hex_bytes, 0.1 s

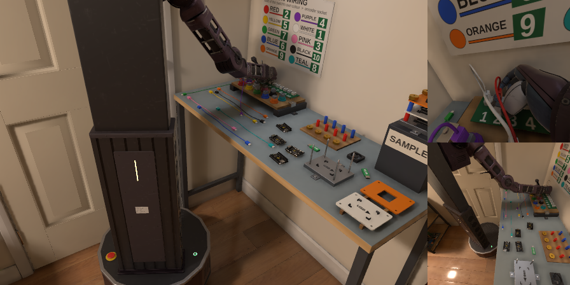R 258 573 1557, -24 60 76, 90 -15 40, 2, tips 15 28 90, 15 48 91, 6 37 53, -8 36 47, -18 35 43. Base. Camera 1446, 0 53 85, 100 -1 0

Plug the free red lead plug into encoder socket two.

7F680080481B7F97EAFF7800800800800800800800800800800800800800800800800800800
